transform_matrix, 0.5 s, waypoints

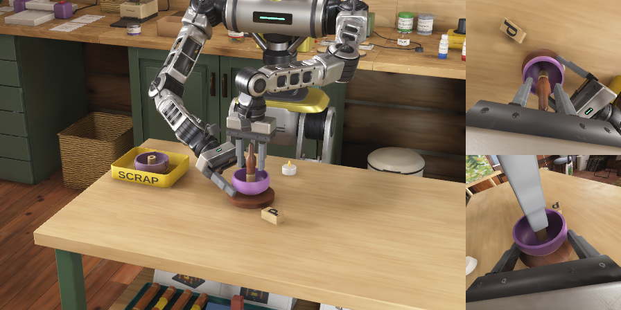R 572 53 36, 37 82 -43, 91 -40 0, 92. L 576 70 97, 0 0 -100, -11 -99 0, 44. Camera 2099 496 815, -87 -27 -40, -30 96 0
right matrix: 0.175 0.914 0.365 0.572 0.396 -0.405 0.824 0.053 0.901 0.001 -0.433 0.036; gripper: 0.092
left matrix: 0.994 -0.113 -0.001 0.576 -0.113 -0.994 0.000 0.070 -0.001 0.000 -1.000 0.097; gripper: 0.044

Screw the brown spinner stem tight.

right matrix: 0.183 0.916 0.357 0.570 0.419 -0.401 0.815 0.052 0.889 0.000 -0.457 0.025
left matrix: 0.465 0.885 0.001 0.577 0.885 -0.465 0.001 0.070 0.001 0.000 -1.000 0.096
